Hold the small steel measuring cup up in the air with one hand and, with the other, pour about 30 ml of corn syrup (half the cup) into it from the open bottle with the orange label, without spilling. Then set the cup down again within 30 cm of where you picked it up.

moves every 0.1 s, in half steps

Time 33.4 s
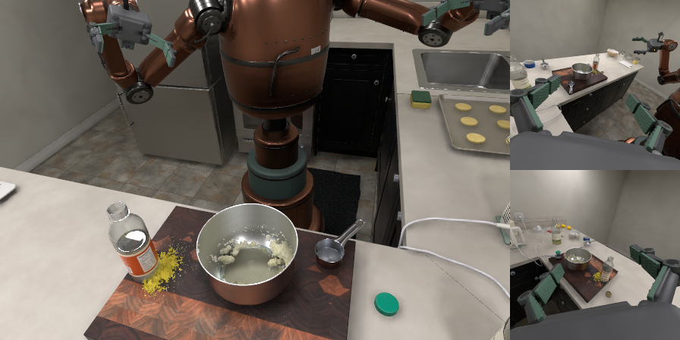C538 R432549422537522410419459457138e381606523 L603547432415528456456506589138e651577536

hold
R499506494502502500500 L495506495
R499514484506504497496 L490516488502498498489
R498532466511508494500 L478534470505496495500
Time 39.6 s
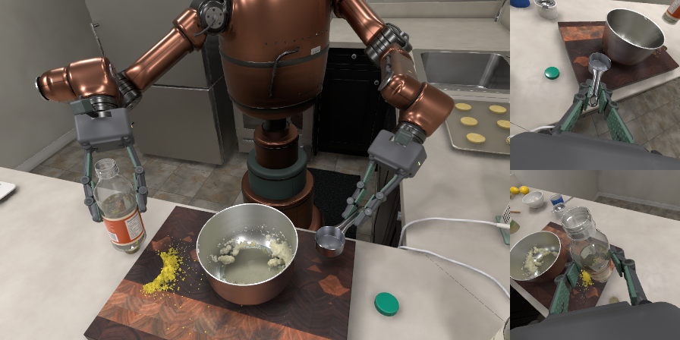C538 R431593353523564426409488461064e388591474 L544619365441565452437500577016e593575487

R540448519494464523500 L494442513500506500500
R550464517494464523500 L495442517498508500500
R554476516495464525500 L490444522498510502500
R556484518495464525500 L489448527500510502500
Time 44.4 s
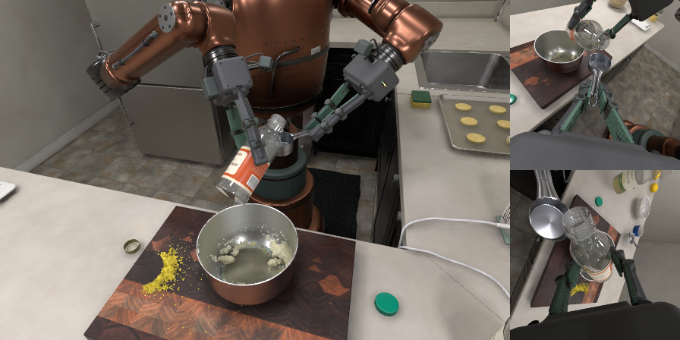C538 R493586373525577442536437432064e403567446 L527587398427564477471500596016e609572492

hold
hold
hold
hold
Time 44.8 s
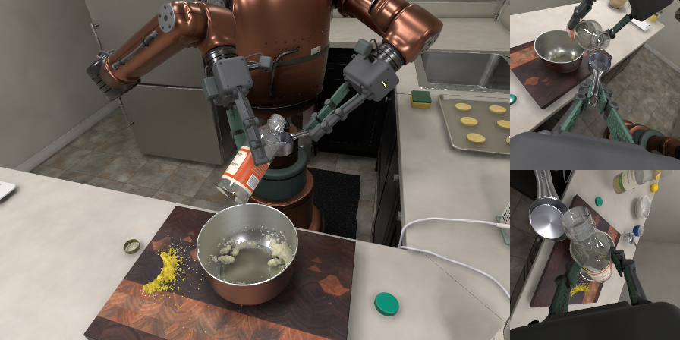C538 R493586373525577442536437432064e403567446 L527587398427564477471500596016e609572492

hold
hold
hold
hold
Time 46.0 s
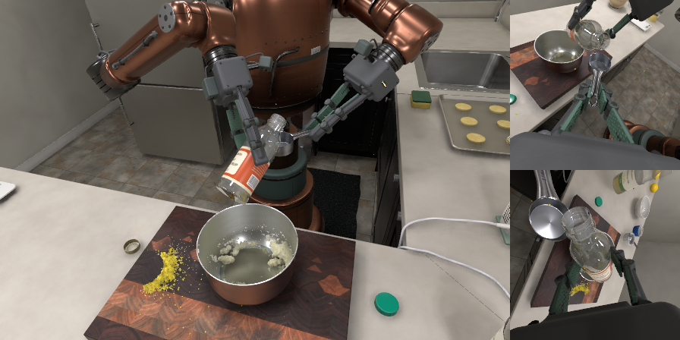C538 R493586373525577442536437432064e403567446 L527587398427564477471500596016e609572492

hold
hold
hold
hold
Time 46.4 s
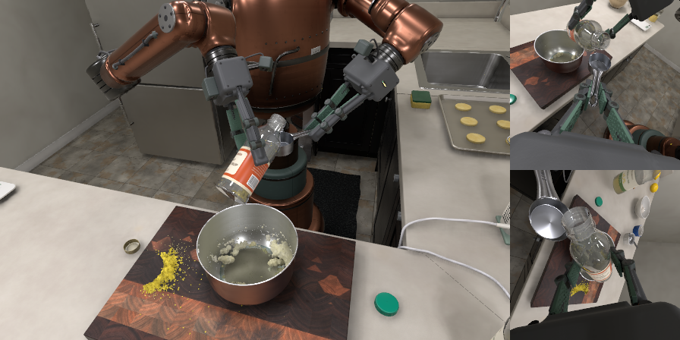C538 R493586373525577442536437432064e403567446 L527587398427564477471500596016e609572492

hold
hold
hold
hold
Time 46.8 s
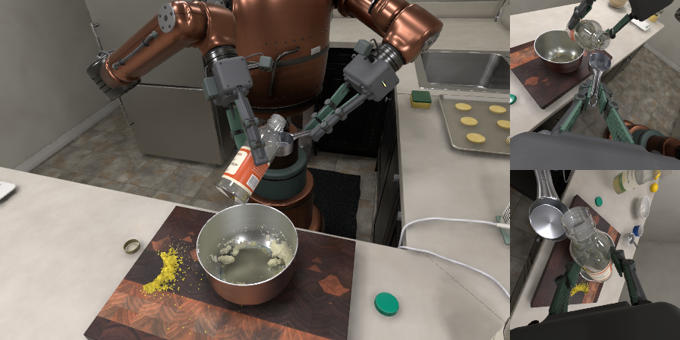C538 R493586373525577442536437432064e403567446 L527587398427564477471500596016e609572492

hold
hold
hold
hold
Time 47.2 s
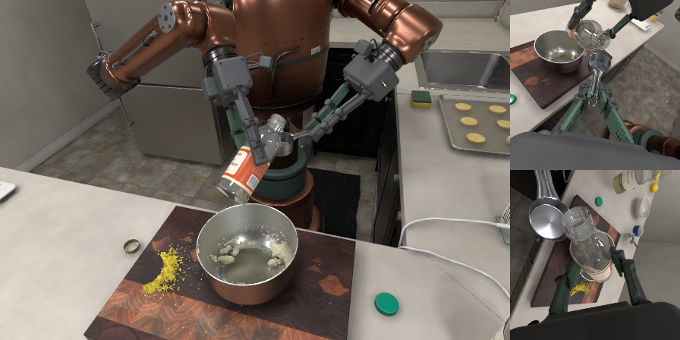C538 R493586373525577442536437432064e403567446 L527587398427564477471500596016e609572492

hold
hold
hold
hold
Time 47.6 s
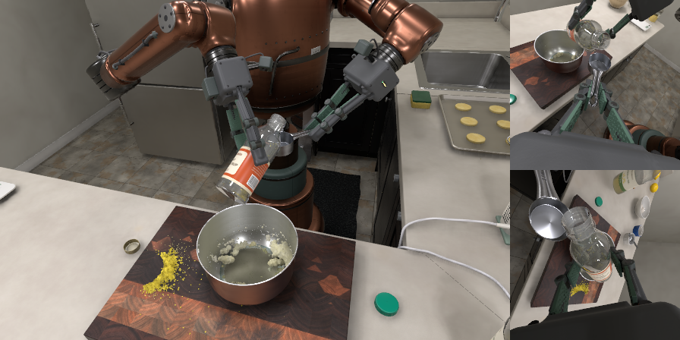C538 R493586373525577442536437432064e403567446 L527587398427564477471500596016e609572492

hold
hold
hold
hold
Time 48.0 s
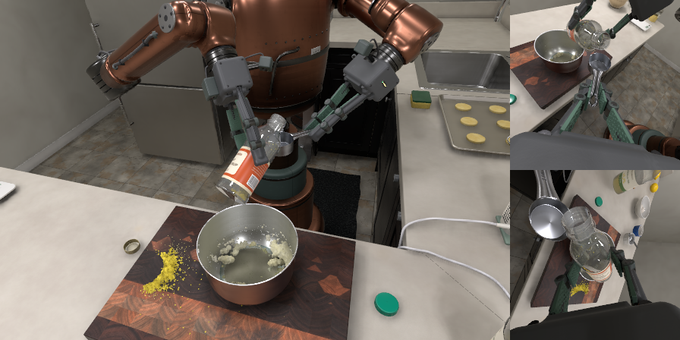C538 R493586373525577442536437432064e403567446 L527587398427564477471500596016e609572492

hold
hold
hold
hold
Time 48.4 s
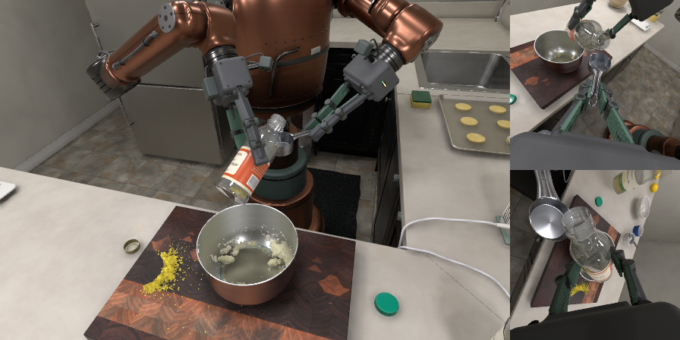C538 R493586373525577442536437432064e403567446 L527587398427564477471500596016e609572492

R498496502493500505500
R498492502488500510500
R496488503479500516500
R496482501473500519500
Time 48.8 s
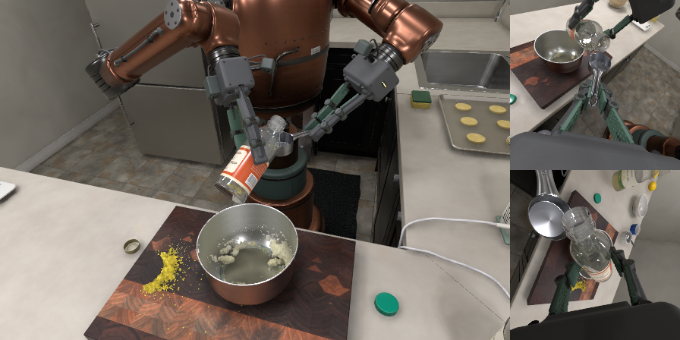C538 R492585373521575437540435436064e403566446 L527587398427564478471500596016e609572492

R498480500470500522500
R498480502472500522500
R501478504474500521500
R501476504477500519500
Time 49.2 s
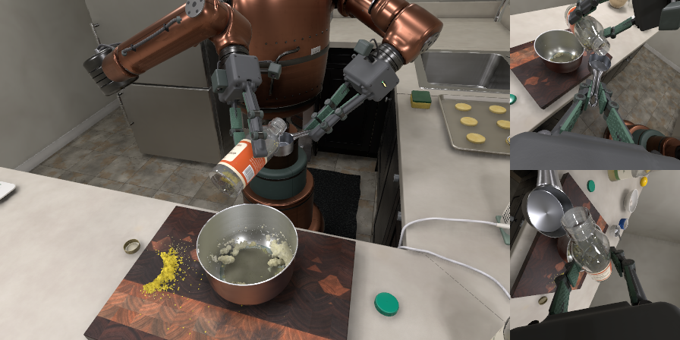C538 R492582373511565425549430448064e403563445 L527587398427564478471500596016e609572492

R501478504482500514500
R501484504487500509500
R501492504493500505500
R500494502
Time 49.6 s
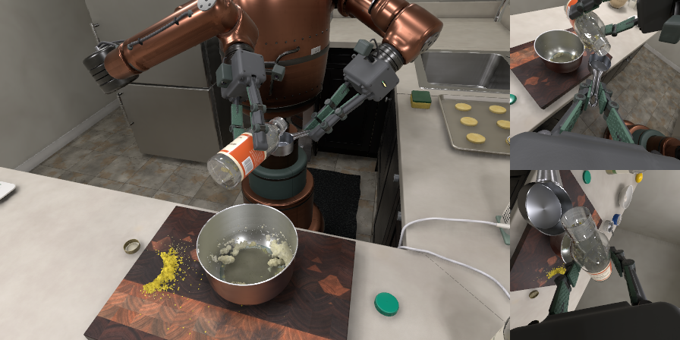C538 R492580374507558419554429454064e404562444 L527587398427564477471500596016e609572492

hold
hold
hold
hold
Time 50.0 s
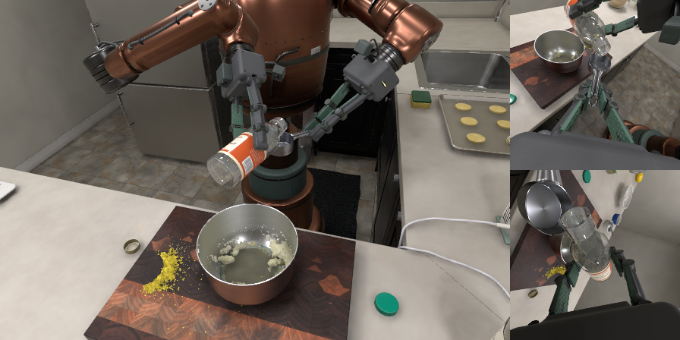C538 R492580374507558419554429454064e404562444 L527587398427564477471500596016e609572492

hold
hold
hold
hold
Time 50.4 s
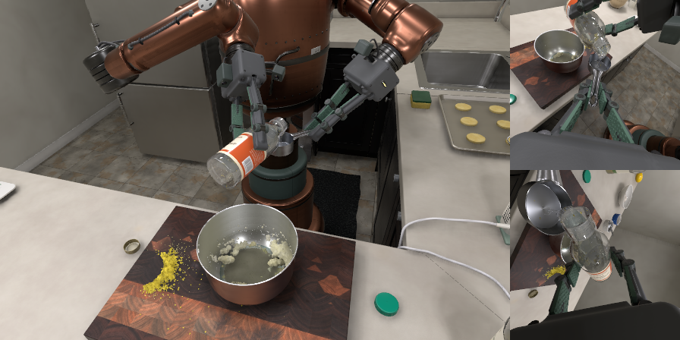C538 R492580374507558419554429454064e404562444 L527587398427564477471500596016e609572492

hold
hold
hold
hold
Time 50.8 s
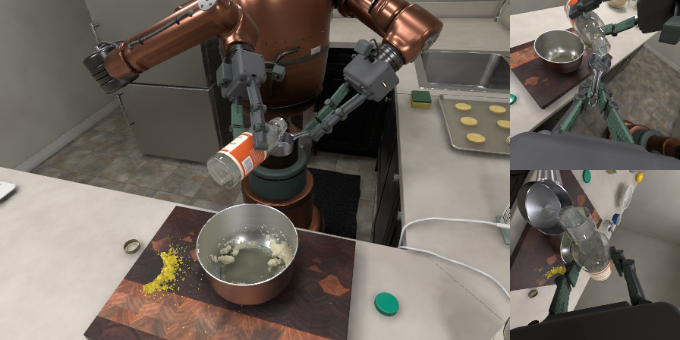C538 R492580374507558419554429454064e404562444 L527587398427564477471500596016e609572492

hold
hold
hold
hold
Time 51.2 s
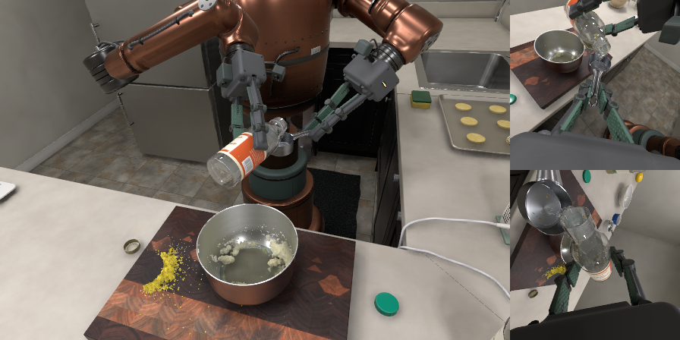C538 R492580374507558419554429454064e404562444 L527587398427564477471500596016e609572492

hold
hold
hold
hold
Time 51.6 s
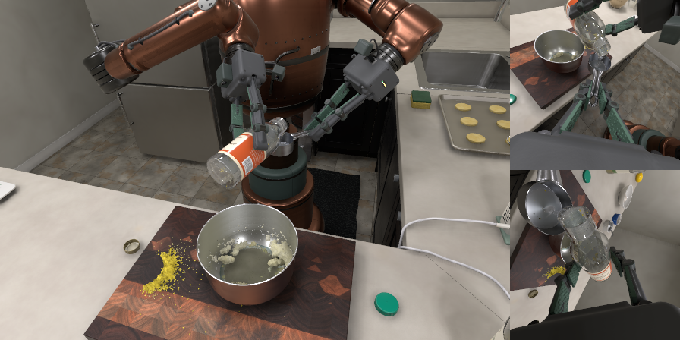C538 R492580374507558419554429454064e404562444 L527587398427564477471500596016e609572492

hold
hold
hold
hold
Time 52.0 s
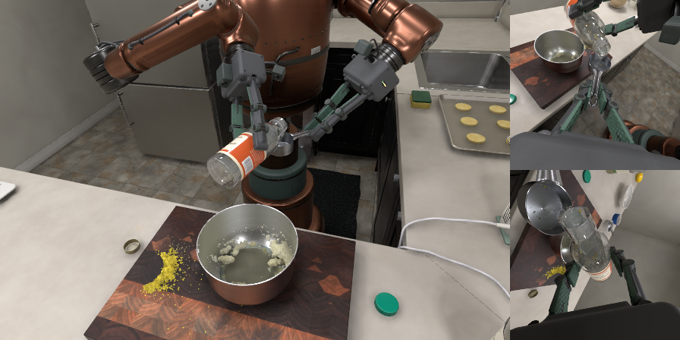C538 R492580374507558419554429454064e404562444 L527587398427564477471500596016e609572492

hold
hold
hold
hold
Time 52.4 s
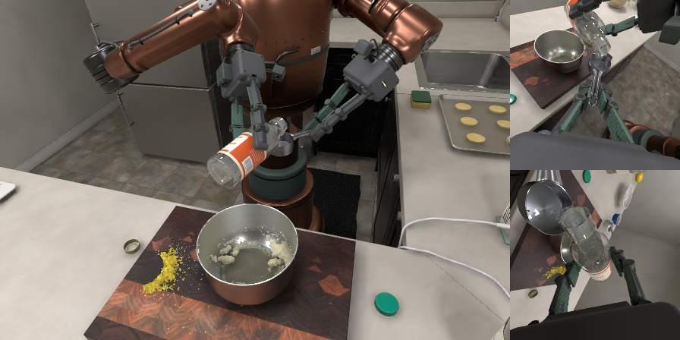C538 R492580374507558419554429454064e404562444 L527587398427564477471500596016e609572492

hold
hold
hold
hold
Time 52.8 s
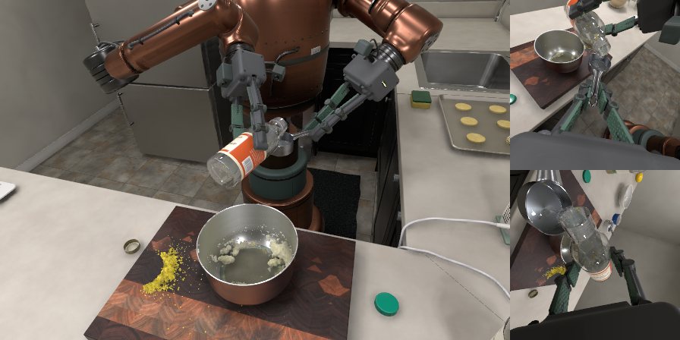C538 R492580374507558419554429454064e404562444 L527587398427564477471500596016e609572492

hold
hold
hold
hold
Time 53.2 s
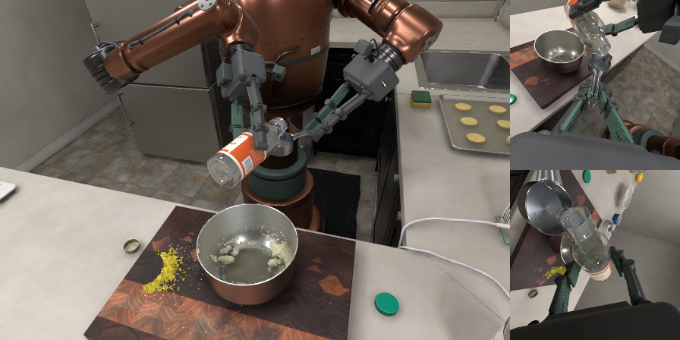C538 R492580374507558419554429454064e404562444 L527587398427564478471500596016e609572492

hold
hold
hold
hold
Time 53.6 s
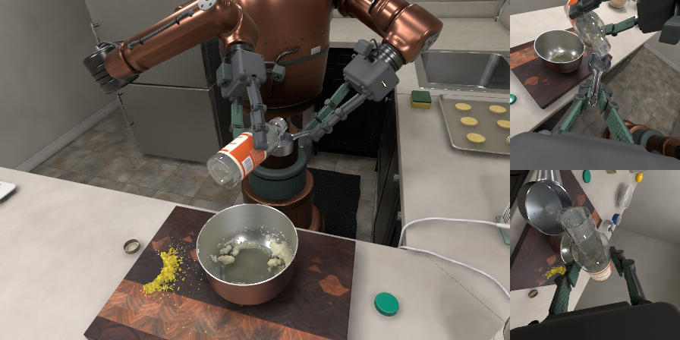C538 R492580374507558419554429454064e404562444 L527587398427564477471500596016e609572492

hold
hold
hold
hold
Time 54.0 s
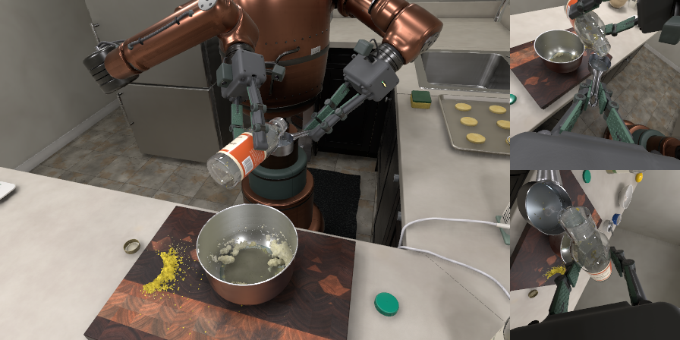C538 R492580374507558419554429454064e404562444 L527587398427564478471500596016e609572492

R500508502510500490500e497512505
R500520502523500481500
R500524500534500473500
R498518500534500473500
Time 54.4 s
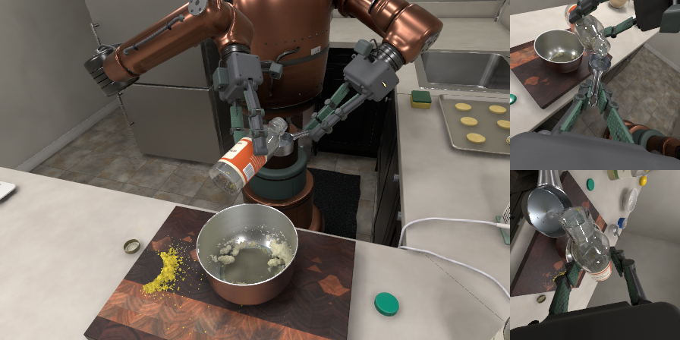C538 R492582374511565424549430448064e403564445 L527587398427564477471500596016e609572492

R501510504530500476500
R503506506523500481500
R503502506517500484500
R503500506514500489500
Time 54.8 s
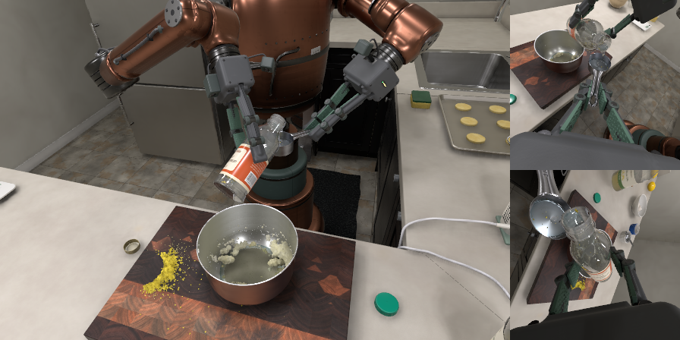C538 R492585374522576439538435434064e402566446 L527587398427564477471500596016e609572492

R503498506511500492500
R503498506509500492500
R503496504507500493500
R501496504507500495500
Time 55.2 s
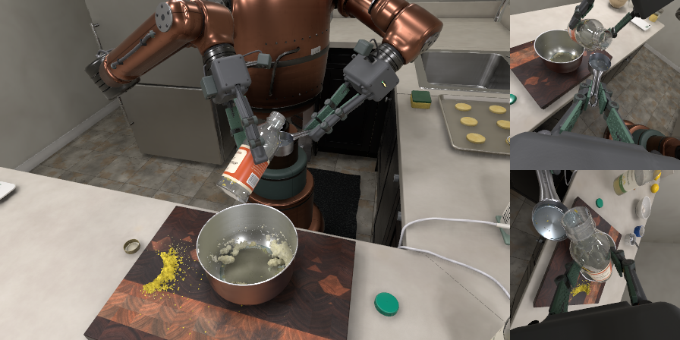C538 R493585374527578444535438430064e402567446 L527587398427564477471500596016e609572492

R501496504506500497500
R501498504504500497500
R503498504502500498500
hold
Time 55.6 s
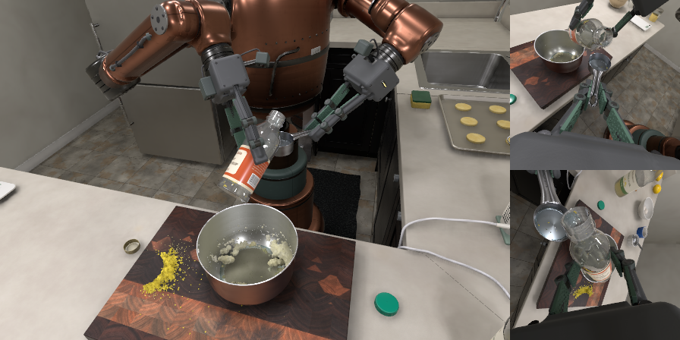C538 R493585375529580447534439428064e403567446 L527587398427564478471500596016e609572492

R500496502
R498496502500500500500
hold
hold
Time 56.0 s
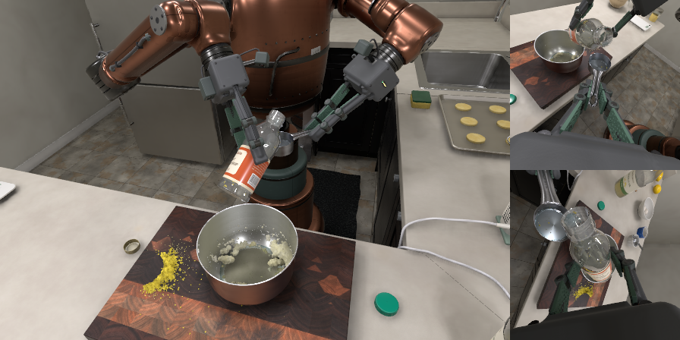C538 R493585375529580447533440428064e403567446 L527587398427564478471500596016e609572492

hold
hold
R498496498504500497500
R493494493509500492500
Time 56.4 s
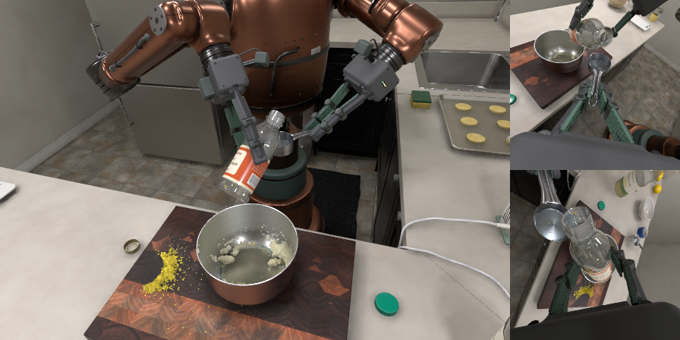C538 R492585374529580447533440427064e403567446 L527587398427564478471500596016e609572492

R483494483515502485500
R473494477521506480500
R460492473522512475500e492520512 L504500497500498500500
R450492473519520472500 L507502493500496500500
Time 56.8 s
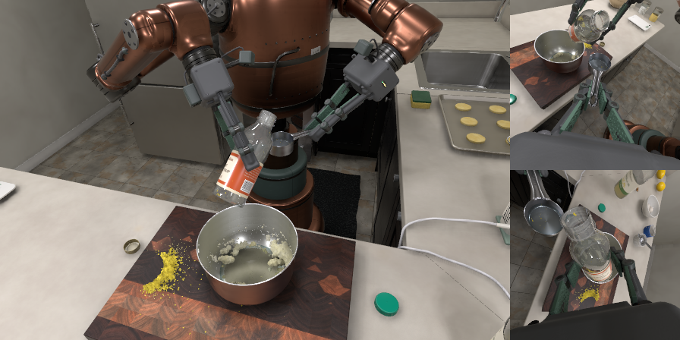C538 R488585371537582457524446419064e402569447 L527587398427564477470500596016e609572492

R442494474515526473500 L511508484500494500500
R439496477511530473500 L516512475500492500500
R437494479508532476500 L520518464500488500500
R438496483506534477500 L523520459500486500500
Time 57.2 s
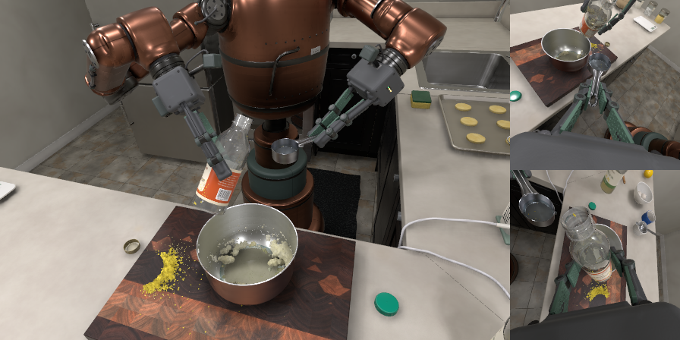C538 R477584366544579457501451413064e397573452 L529589394428565474466500594016e608572491

R438496485504536479500 L524522457498484500500
R437496488504538479500 L526522456498484500500
R437494488503538481500 L526524456498486500500
R436496486503538481500e476518535 L526524456500486500500
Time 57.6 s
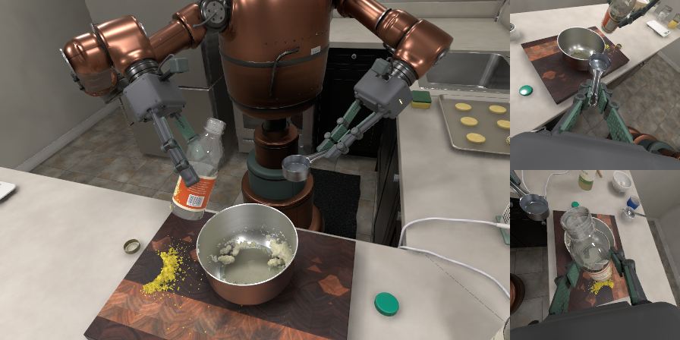C538 R466584363543574449474456414064e391575459 L534593386431564468458500591016e606572490

R436496486502536479500e480520532 L526524456500486500500
R436498486502536479500 L524524457500484500500
R437498488502538479500 L524526457498484500500
R437496488503538481500 L523528459498484500500
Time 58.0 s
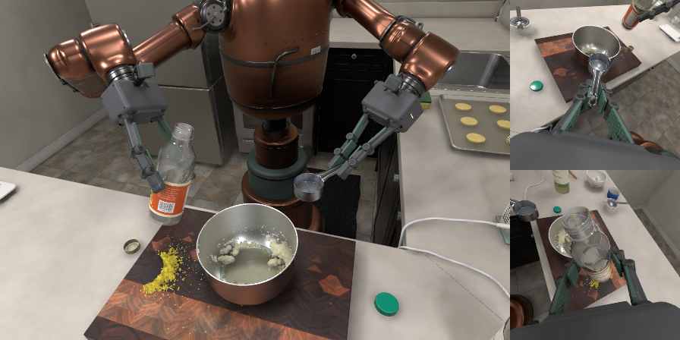C538 R454584360540570440450462422064e388578465 L538598377434564462450500586016e603572489

R439496487502538479500 L523532461498486500500
R438496485502536479500 L522536463500486500500
R439502487502536479500 L520540468500488500500
R440504487503536481500 L517542470500488500500
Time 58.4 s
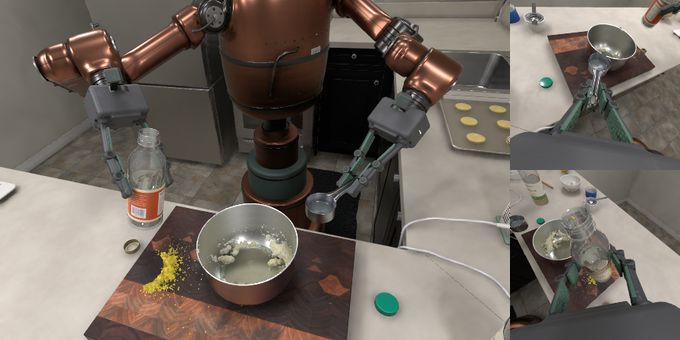C538 R443585357534566433429472435064e385581470 L542605370437564456443499582016e598572487

R442510487504538481500 L516546477498490500500
R448518485504538479500e501526516 L513550481498490500500
R456530484502538479500 L510554488
R464548484502536479500 L508554490500494500500
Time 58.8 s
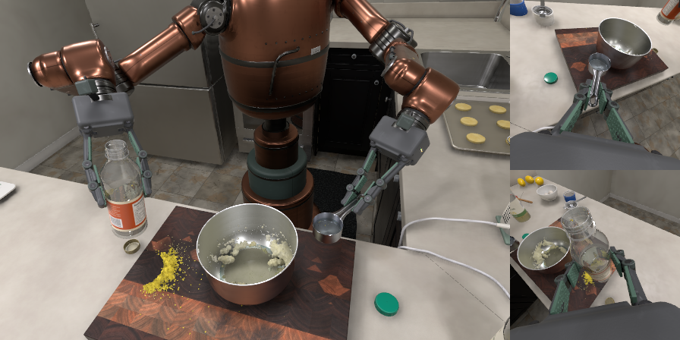C538 R434587355528564429415482451064e385585473 L544613367439564453438500579016e595574487

R477570484502534479500 L507552493500494500500
R491588485504530479500 L505552493500494500500
R502596487503526483500 L505548495
R506590491502520487500e527556513 L503542495
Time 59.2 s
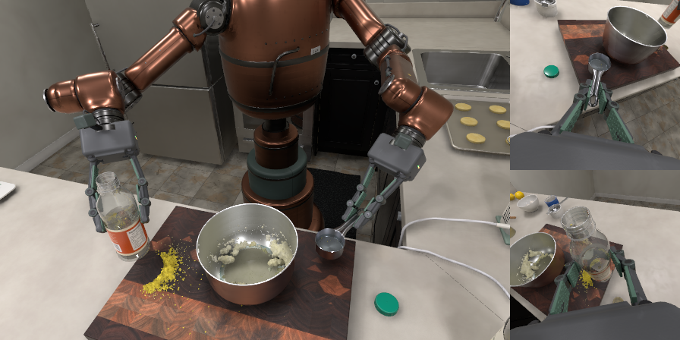C538 R430603351520563425404496471064e388594476 L545624365441564451436500577016e591577487

R505576495500512492500 L502534498500498500500
R504558499501506496500 L502526500
R502538500 L500518502
R500524502500502500500 L500510502
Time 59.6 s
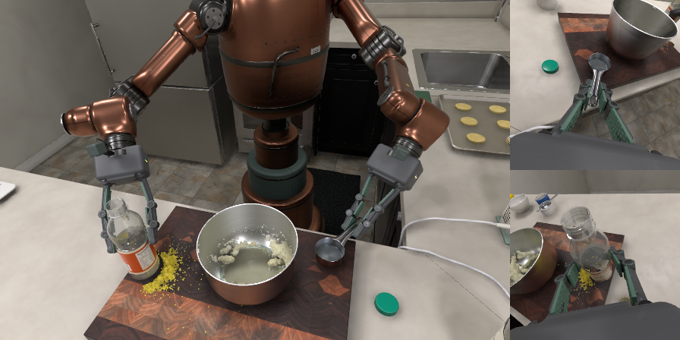C538 R431615350518562424403500477064e391601478 L545629364442564451435499576016e588578487

R500510502
L502500502
hold
hold
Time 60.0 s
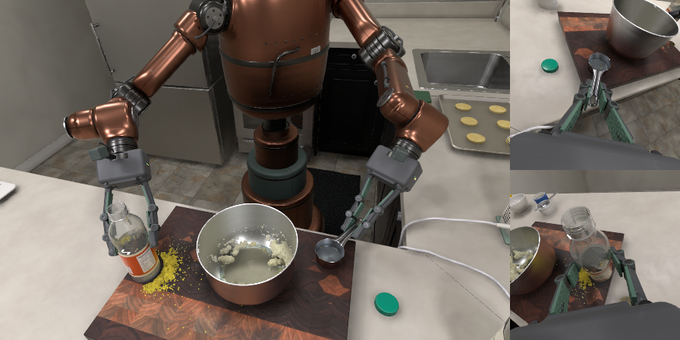C538 R431617350517562424403500477064e391602479 L545630364441564451435500576016e588578487

R500496502
hold
hold
hold
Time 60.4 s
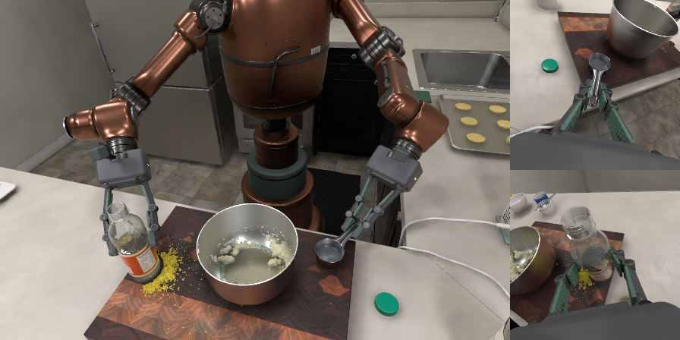C538 R431617350518562424403500477064e391602479 L545630364441564451435500576016e588578487

hold
hold
hold
hold
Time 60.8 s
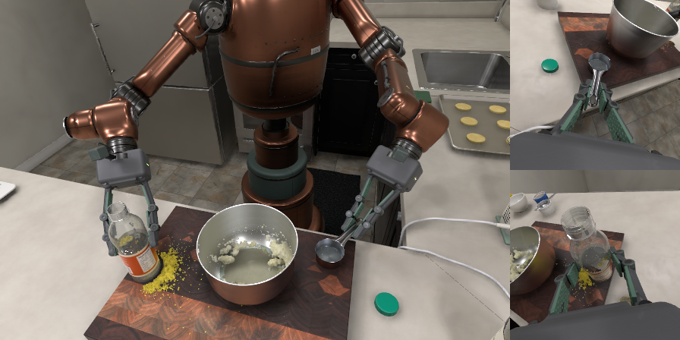C538 R431617350518562424403500477064e391601479 L545630364441564451435500576016e588578487

hold
R500498502500500500513 L500498502500500498514
hold
hold
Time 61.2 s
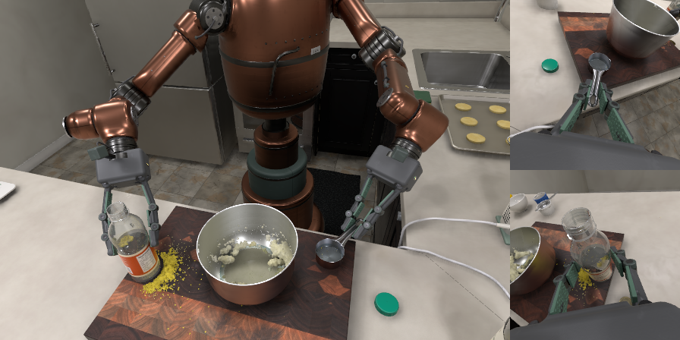C538 R431616350518562424403500477071e391601479 L545630365442565451435500576021e588578487

hold
hold
hold
R501498504500500500515 L502496502500500502515
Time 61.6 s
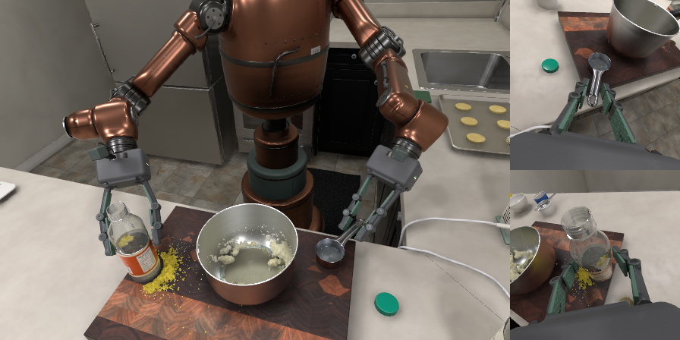C538 R431617350518562424403500477077e391601479 L545630365442565451435500576031e588578487

R500494510 L507490507
R498484521500500500527 L519480515500500500529
R493468540 L534462530
R489450559500500500523 L549444542500500500530
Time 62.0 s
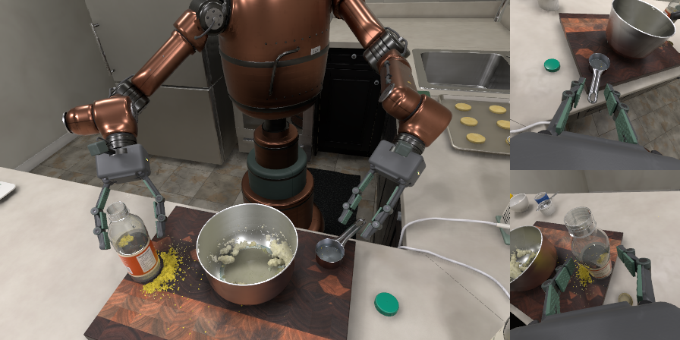C538 R430614353518562424403500477101e389601481 L548627367442565451435500576051e594580489

R484436574 L559424552
R483426581 L559414554
R483420581 L554412549
R484418576 L544422540
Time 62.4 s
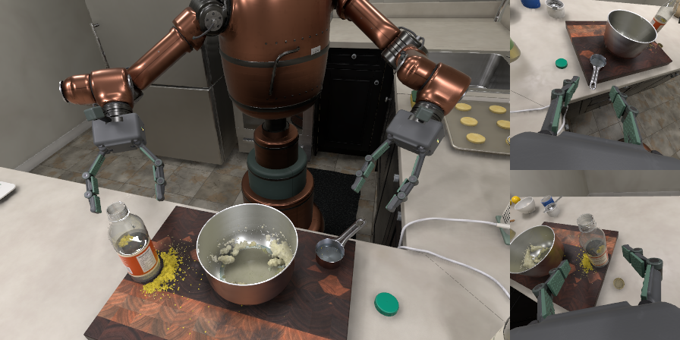C538 R427602367518562424403500478115e382596490 L558612376442565450435500576072e610583496

R486420566 L532442529e544484518
R488428555 L520464519e529486511
R493446538 L510482508
R494466523
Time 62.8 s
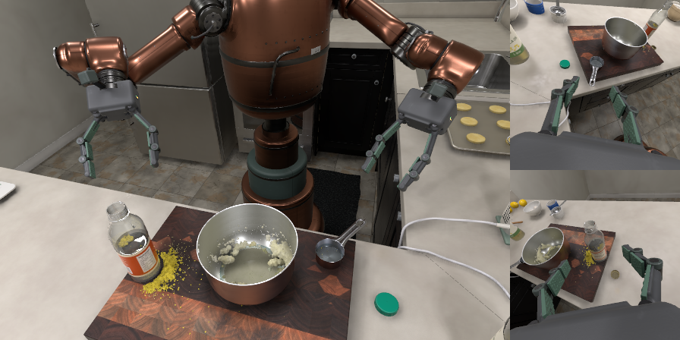C538 R425589377518562424403500478115e378591494 L562605380442565450435500576072e616580499

R498484511
hold
R500498502
hold
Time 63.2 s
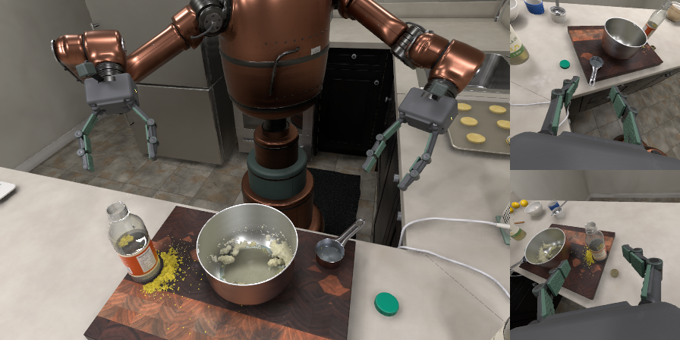C538 R425587378518562424403500477115e377590494 L562604380442565451435500576072e616580499

hold
hold
hold
hold
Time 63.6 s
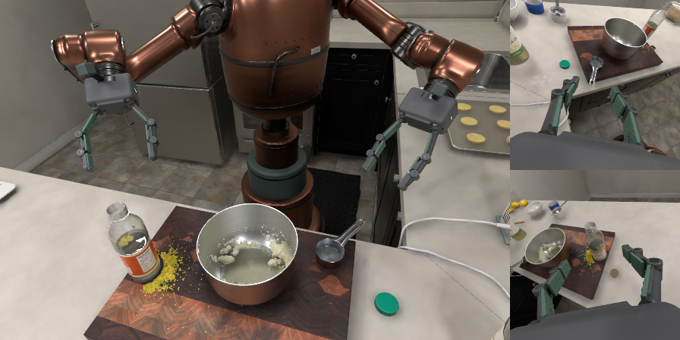C538 R425587379518562424403500477115e377590495 L562604380442565451435500576072e616580499

hold
hold
hold
hold
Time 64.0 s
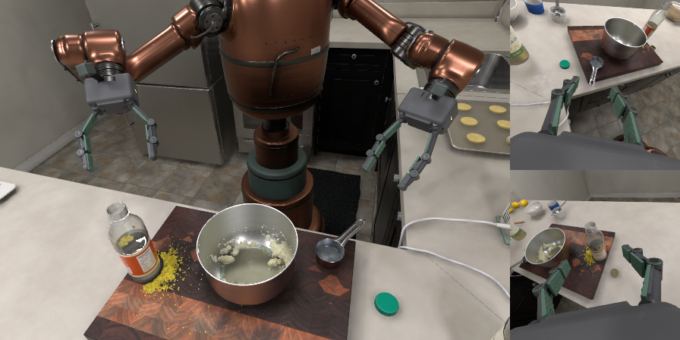C538 R425587379518562424403500477115e377590495 L562604380442565451435500576072e616580499

hold
hold
hold
hold
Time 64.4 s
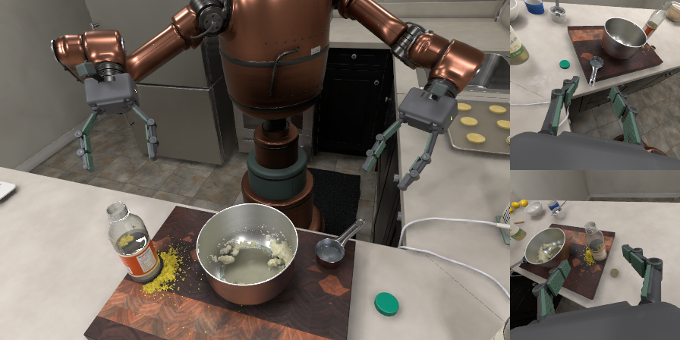C538 R425587379518562424403500477115e377590495 L562604380442565451435500576072e616580499

hold
hold
hold
hold
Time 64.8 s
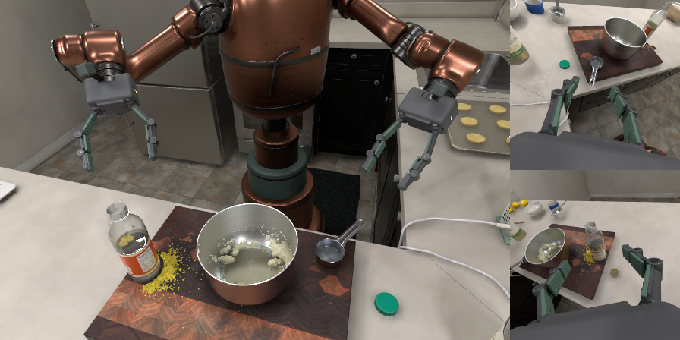C538 R425587378518562424403500477115e377590495 L562604380442565451435500576072e616580499

hold
hold
hold
hold
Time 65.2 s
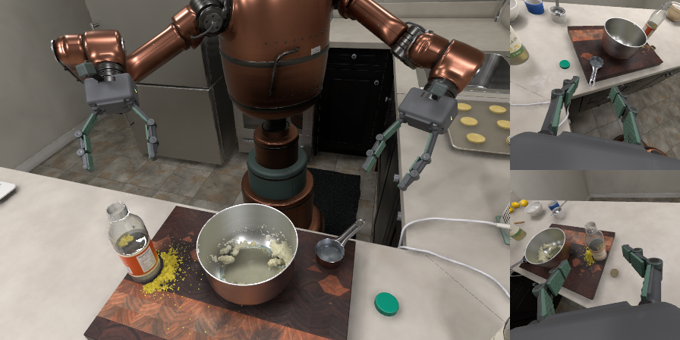C538 R425587378518562424403500477115e377590495 L562604380442565451435500576072e616580499

hold
hold
hold
hold
